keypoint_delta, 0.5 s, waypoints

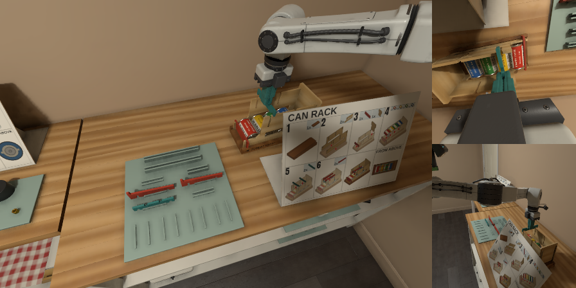R 168 416 514, 0 100 0, -95 0 -31, 5. Base. Camera 606, 0 79 62, 100 0 0

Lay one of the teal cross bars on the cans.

R498509503494501496504501499 B500500500
